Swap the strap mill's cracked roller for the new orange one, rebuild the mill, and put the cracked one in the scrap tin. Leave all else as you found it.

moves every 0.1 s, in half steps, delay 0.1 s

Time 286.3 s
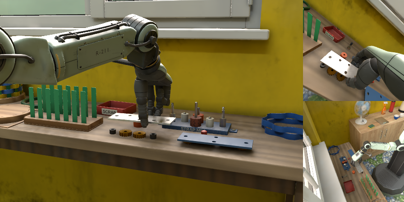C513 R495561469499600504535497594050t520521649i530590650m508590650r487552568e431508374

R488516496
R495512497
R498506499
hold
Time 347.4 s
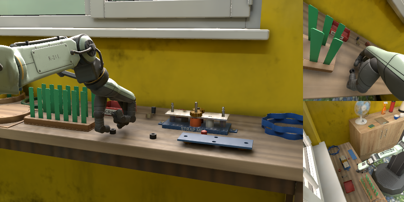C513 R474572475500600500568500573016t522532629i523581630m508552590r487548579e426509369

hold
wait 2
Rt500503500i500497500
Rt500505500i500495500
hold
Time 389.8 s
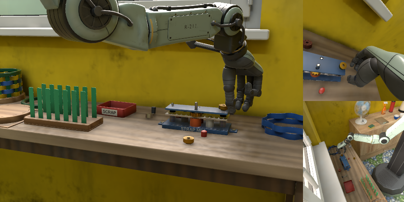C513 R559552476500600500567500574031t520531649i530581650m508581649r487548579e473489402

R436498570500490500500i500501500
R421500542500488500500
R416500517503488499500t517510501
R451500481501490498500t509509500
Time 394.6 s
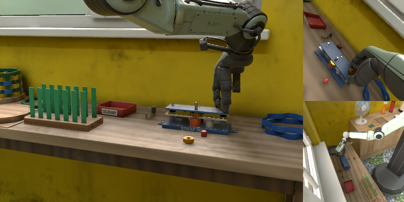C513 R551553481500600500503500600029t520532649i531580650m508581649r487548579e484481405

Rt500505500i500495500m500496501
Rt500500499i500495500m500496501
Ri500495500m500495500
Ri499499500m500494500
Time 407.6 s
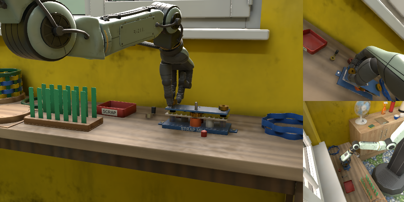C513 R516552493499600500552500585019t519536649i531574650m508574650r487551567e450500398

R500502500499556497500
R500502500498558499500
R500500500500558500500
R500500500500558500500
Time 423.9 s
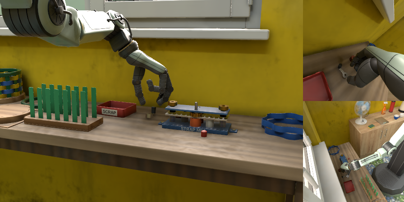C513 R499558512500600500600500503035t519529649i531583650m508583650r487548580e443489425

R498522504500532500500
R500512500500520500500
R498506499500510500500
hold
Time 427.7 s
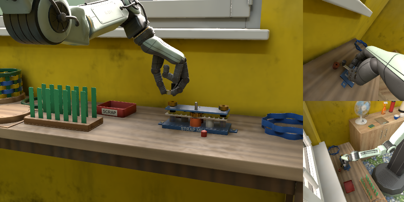C513 R518545495502599511599499488015t520538648i531573650m508570650r487551568e448496410

R561500444508498497500
R545502458508498497500
R527504474508500497500
R515506485506500497500
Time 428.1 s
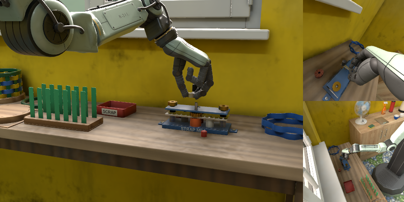C513 R530545484503598517599499490015t520538648i531573650m508570650r487552568e449499402

R506508494
R504504497501500498500
R501502498501500498500
R500500500
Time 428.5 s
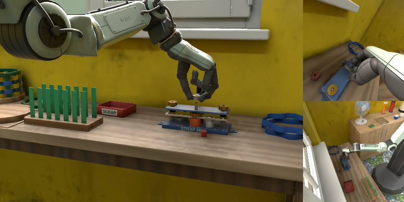C513 R532546483504598519599498490015t520538648i531573650m508570650r487552568e449500401

hold
hold
R498502499
R498506499
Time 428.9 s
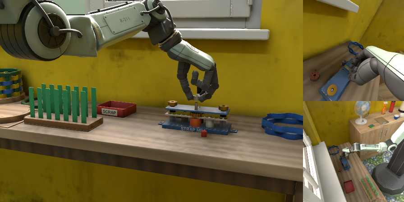C513 R532546483504598520599498490015t520538648i531573650m508570650r487552568e449500401

R498508499
R500508500
R500506500
R500504500
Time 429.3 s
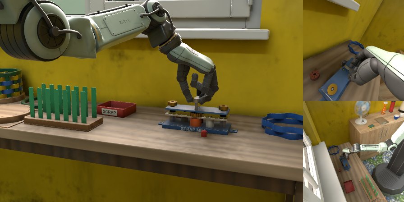C513 R532548483504598520599498490015t520538648i531573650m508570650r487552568e449500400

hold
hold
R500510500
R500520500
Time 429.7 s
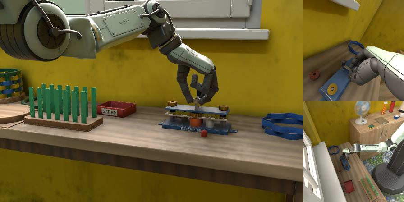C513 R532549482504598519599498490015t520538648i531573650m508570649r487552568e449500400

R500518500
R500510500
R500506500
hold
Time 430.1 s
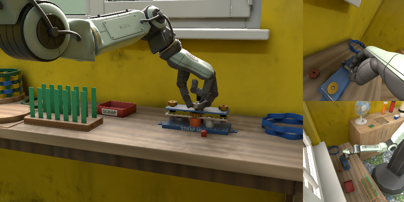C513 R532552482504598520599498490015t519538648i531573650m508570649r487552568e448500400

hold
hold
Rt500505499i500497499m500499500
Rt500499500i500499500m500499500
Ri500501500m500501500
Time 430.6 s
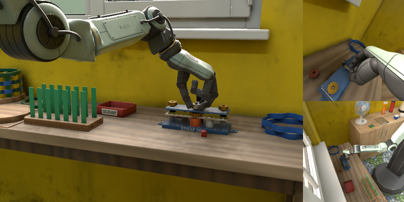C513 R532552482504598520599498490015t519537649i531573650m508571650r487552568e448500400

hold
Rt501500500i500501500m500501500
Rt500499500i500502500m500502500
Rt500495500i500505500m500506500r500500501
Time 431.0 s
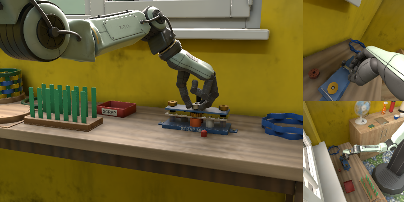C513 R532552482504598520599498490018t519536649i531575650m508572650r487552568e448500400

Rt500492500i500508500m500511500r500498505
Rt500494500r500499506
Rt500498500r500499506
Rr500499506
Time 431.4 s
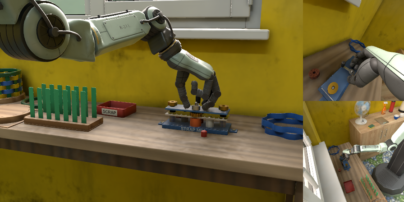C513 R532552482504598520599498490035t519529649i531582650m508583650r487550573e448500400

Rr500498505
hold
hold
R500490500r500500501
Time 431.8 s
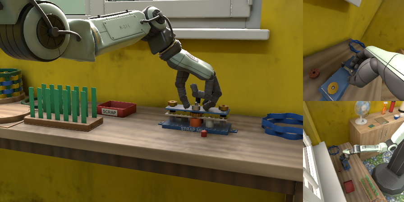C513 R532552482504598520599498490035t519529649i531583650m508583650r487548579e448500400

R500478500
R500472500
R500474500
R500484500
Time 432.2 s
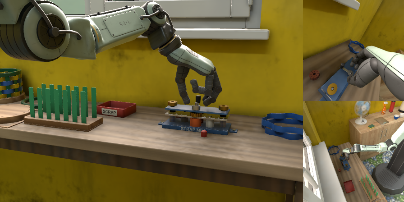C513 R532548482504598520599498490035t519529649i531583650m508583650r487548580e449500400

R500494500
hold
hold
Rt500499500i499503500m500499499
Rt500490502i498513503m499489493
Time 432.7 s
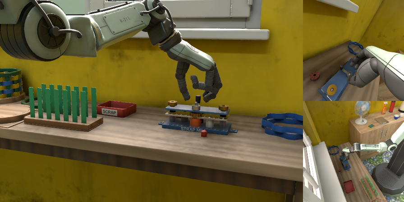C513 R532546482504598520599498490035t519529649i531584650m508583650r487548580e449500400

Rt500475502i496527502m498474474
Rt501466500i493532499m499475457
Rt501469497i492527496m500486455
Ri493515496m501495469
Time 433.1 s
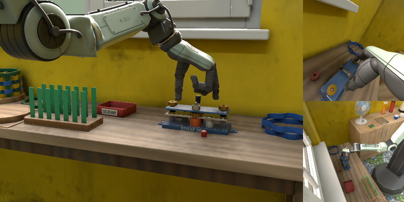C513 R532546482504598520599498490073t520495650i523620651m507555604r487548580e449500401

Rt500492498m501499487
Rm501498495
hold
R499500497t500503501i500496501
R502500492497500501500t500507501i500493501m500500499
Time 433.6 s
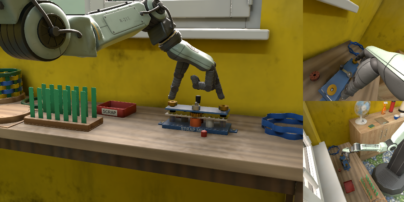C513 R532546482504598520599498490082t520487648i519625648m508552590r487548580e449500400

R504502488t500510501i500491501
R505504487496500498500t500510500i500491500
R503506481496500500500t500510500i500490500
R505506478496500500500t500510500i500490500
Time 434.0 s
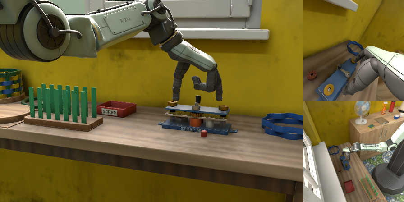C513 R533547480505598517599497490064t520499649i520612650m508552590r487548580e448500399

R507508474496500500500t500510500i500490500
R508512472496500500500t500511500i500490500
R508516472496500498500t500511500i500489500
R507518474496500498500t500510500i500489500
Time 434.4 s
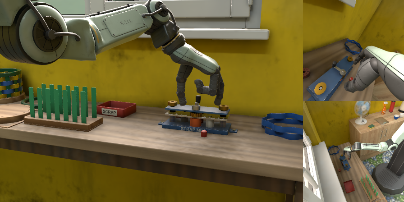C513 R534549474504599514599497490044t520512649i520599650m508552590r487548580e448502396

R505520478496500500500t500510500i500489500
R505522482494502499500t499509500i500490500
R504522488t500509500i501490500
R501520494496500500500t500510500i500496500
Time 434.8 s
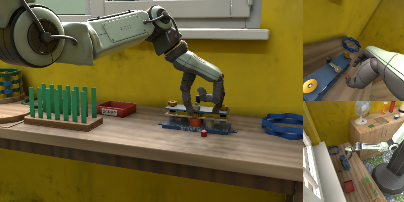C513 R535554469505599510599496490025t519524649i520585650m508552589r487548580e447502395

R500518496496500500500t500503500i500496500
R501514498496500498500t500504500
R501512498495500497500t500503499i500496499
R500510500494500499500t501512497i502488497m500500497r500500497
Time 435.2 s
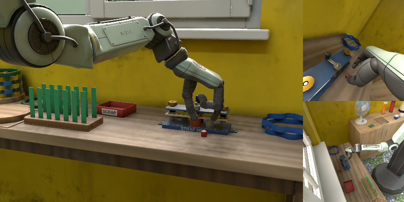C513 R536558468506600507599495490016t520531649i520580650m508552589r487548580e448502396

R500510500t500502500i500499500m499500500r499500500
R500508500496500500500t501507499i501495499m500500499r500500499
R500506500t499495502i499506502m500500502r500500502
R499506502496500500500t499495501
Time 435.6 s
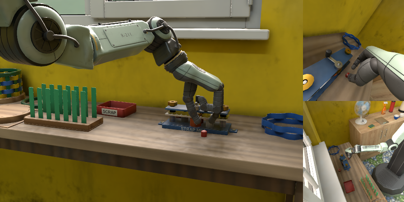C513 R536560468506600503599494490006t520538648i521574649m508552588r486548579e448501397

R499506502496500500500
R499504502496500498500t500498500
R500502500496500498500
R500502500
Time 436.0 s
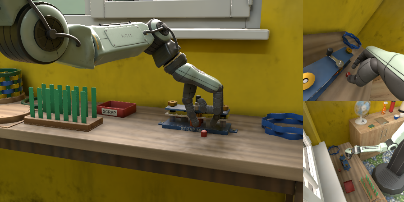C513 R536561468507600501599493490014t519533649i521579650m508552590r486548580e449501398

hold
hold
R500500500
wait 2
R500512500
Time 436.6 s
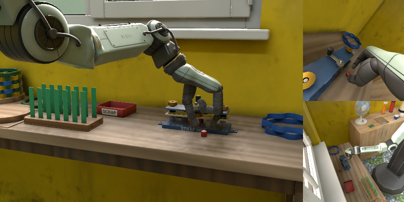C513 R536561468507600500599493490014t519533649i521579650m508552590r486548580e449501398

R500522500497500501500
R500522500
R500518500
R501516498
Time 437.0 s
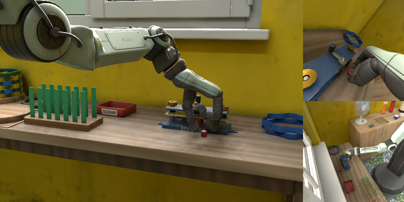C513 R536566468507600499599493490014t519533649i521579650m508552590r486548580e449500399

R501510498
hold
hold
Rt500504500i500496500
Rt500505500i500494500
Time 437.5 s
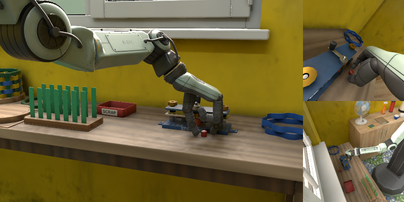C513 R536567468507600499599493490013t519533649i521579650m508552590r486548580e449500399

Rt500505500i500494500
Rt500505500i501494500
Rt500504500i501494500
Rt500505500i501494500
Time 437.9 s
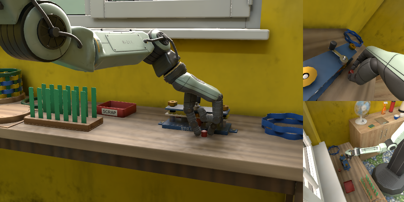C513 R536567468507600499599493490004t519539649i521571651m508552590r486548580e449500399

Rt500502499i500497499
Rt501506498i501494498m500500498r500500498
Rt501510497i502490496m500499496r500500496
Rt501511497
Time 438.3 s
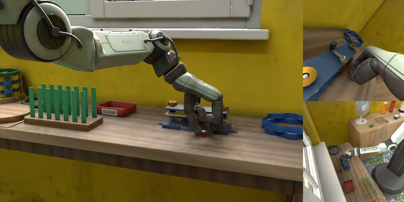C513 R536567468507600499599493490003t520539649i522570650m508552588r486548578e449500399

R500496500t501512497i501490497m500500496r500500496
R500490500m500500496r500500497
R499474502m500500496r500500497
R498452504t501510497m500500496r500501497
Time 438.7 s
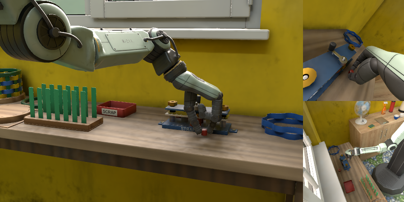C513 R536564468507600499599493490002t519540649i521570651m508552583r486548574e449500399

R497432514
R490420531i502489496m500500496r500501497
R487426545
R487446554500500500500m500501497r500501497
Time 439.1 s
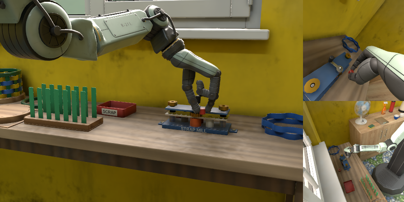C513 R534548474507600499599493490002t519540649i522569650m508552578r486550570e450499403

R487470550
R490488536
R495498522i501490497m500501499r500501499
R497504510
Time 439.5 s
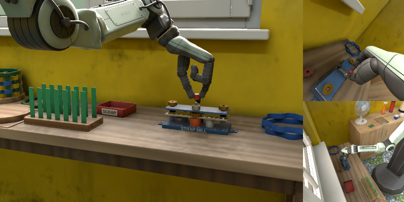C513 R532544482507600499599493490003t519540649i522569650m508553576r486551568e451496409

R498506504
hold
R500502500
hold
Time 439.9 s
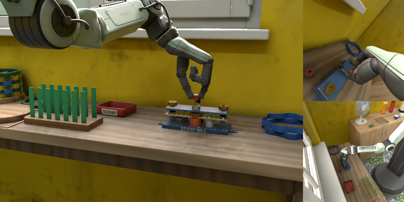C513 R532545483507600499599493490003t519540649i521570650m508554576r486551567e451496409

hold
R503502499
R503506499
R502510501
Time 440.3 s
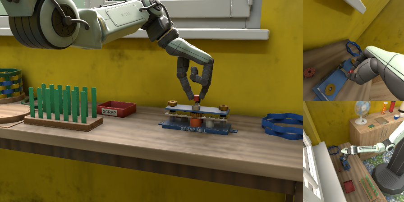C513 R532546483507600499599493490003t519540649i521570650m508554576r486551567e451496409

R500510500
R500506500
R498504499
R500502500
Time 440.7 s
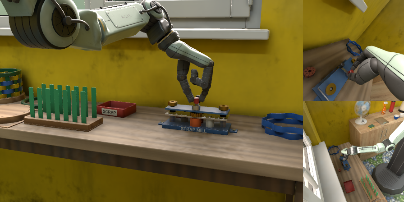C513 R532548483507600499599493490003t519540649i521570650m508554576r486551567e451496409

hold
hold
hold
R500504500
R500510500
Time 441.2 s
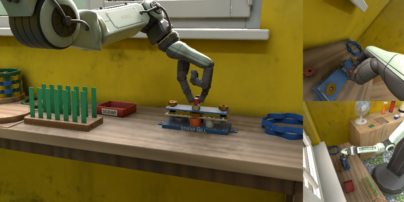C513 R532548483507600499599493490003t519540649i521570650m508554576r486551567e451496409

hold
hold
hold
Rt501508498i501492498
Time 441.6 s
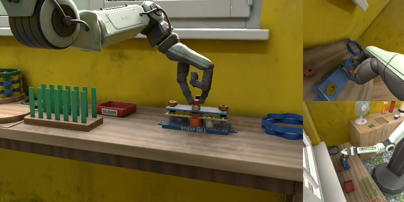C513 R532549483507600499599493490003t519540649i521570650m508554576r486551567e451496409

Rt500503499i500497499
Rt500499500i500501500
hold
Rt500499500i500501500
Rt500499500
Rt500497500i499503500
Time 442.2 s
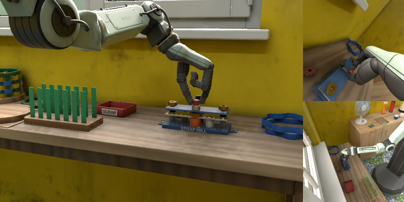C513 R532549483507600499599493490006t519538649i521572651m508554576r486551567e451496409

Rt500496500i499504500
Rt500498500m500500502r500499502
Rt501500500i500502500r500498506
R500498500t500501500m500499508r500499506
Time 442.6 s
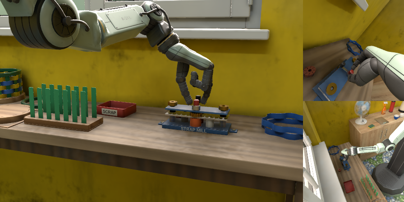C513 R532549483507600499599493490011t519535649i521575651m508554577r486551569e451496409

R500492500t500501500m500499505r500499507
R500484500m500499508r500499506
R500482500m500500506r500499505
R498484499m500500506
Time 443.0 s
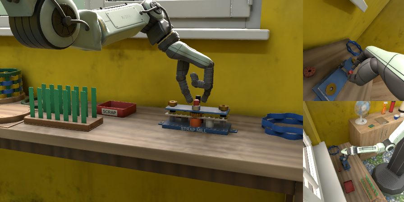C513 R532547483507600499599493490009t519536649i521576651m508552585r486549578e451496409

hold
R500498500
hold
hold
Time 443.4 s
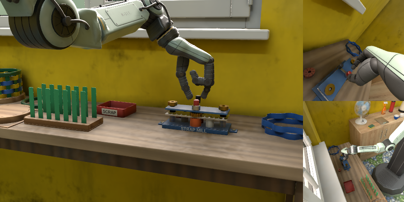C513 R532545483507600499599493490009t519536649i521576651m508552589r486549579e451496409

Rt500504500i500495500
Rt500505500i500494500
Rt500505500i501493500
Rt500505500i501493500
Rt500504500i501493500
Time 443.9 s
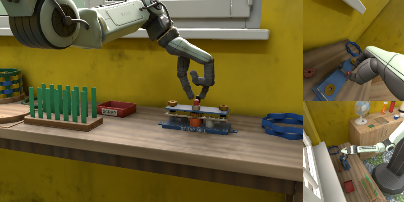C513 R532545483507600499599493490001t519541649i521569651m508552590r486549579e451496409

Rt500504500i501494499
Rt500505500
Rt500505500
R500502500t500505500
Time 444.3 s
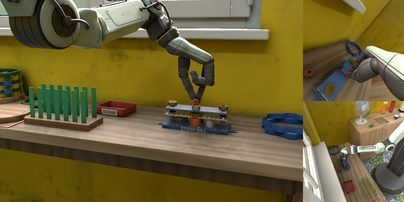C513 R532545483507600499599493490000t520546649i523563650m508552590r486549579e451496409

R500506500t500503499i500497499
R500512500t500504499i500494499m500500497r500500498
R500514500i501494499m500499496r500500496
R498516499t501506498i501492498
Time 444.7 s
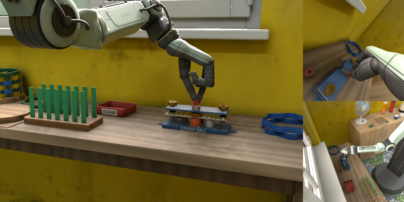C513 R532546483507600499599493490000t519548649i522563650m508552588r486549578e451496409

R498520499t501507497i501492497m500500497r500501497
R500522500t501507498i501494498
Rt502510497i502490497m500501498r500501498
R499520497t502511497i502489496m500501497r500500498
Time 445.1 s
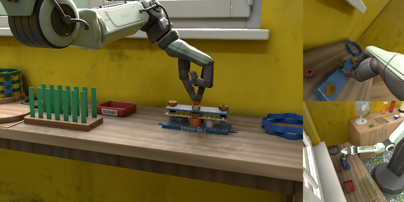C513 R532547483508600500599493490000t518548648i522563650m508552584r486550574e452495409

Rt502512497i502488496m500500497r500500497
Rt502513496i502487495m500500497r500501497
R499524497t502514495i502486495m500500497
R498532495i503485495m500501497r500501498
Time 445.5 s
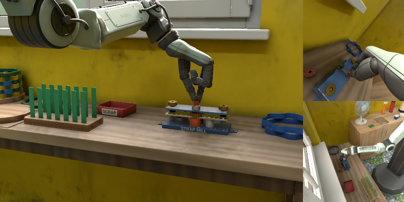C513 R532547483508600500599493490000t518549649i522562650m508553580r486550571e451496409

R499538493t503516495i503484494m500501497r500501498
R499540493t503511497i502488496
R499544493t501503500i499499500m500500501r500499501
Rt501502500i499500500m500499506r500498505
